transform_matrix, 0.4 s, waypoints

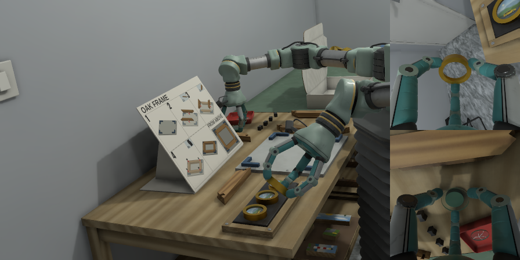R 496 -582 11, 1 0 -100, 19 -98 0, 50, tips 0 -33 147, 29 16 147, -28 16 147. L 563 307 139, 75 14 -65, -31 -79 -53, 52, tips 0 34 146, 30 -16 146, -29 -16 146. Base. Camera 801 1250 571, -7 -96 -29, -98 11 -14
right matrix: 0.982 0.189 0.005 0.496 0.189 -0.982 0.002 -0.582 0.006 -0.001 -1.000 0.011; gripper: 0.050; thumb: 0.000 -0.033 0.147; index: 0.029 0.016 0.147; middle: -0.028 0.016 0.147
left matrix: 0.584 -0.308 0.751 0.563 -0.596 -0.791 0.139 0.307 0.552 -0.528 -0.645 0.139; gripper: 0.052; thumb: 0.000 0.034 0.146; index: 0.030 -0.016 0.146; middle: -0.029 -0.016 0.146
base: 0.000 0.000 0.000

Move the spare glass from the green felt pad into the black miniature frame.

right matrix: 0.982 0.190 0.005 0.495 0.190 -0.982 0.002 -0.582 0.005 -0.001 -1.000 0.023; gripper: 0.032; thumb: 0.000 -0.022 0.144; index: 0.018 0.010 0.143; middle: -0.017 0.009 0.143
left matrix: 0.584 -0.308 0.751 0.563 -0.595 -0.792 0.138 0.307 0.553 -0.527 -0.645 0.139; gripper: 0.037; thumb: 0.001 0.013 0.138; index: 0.003 0.001 0.132; middle: -0.004 -0.002 0.135
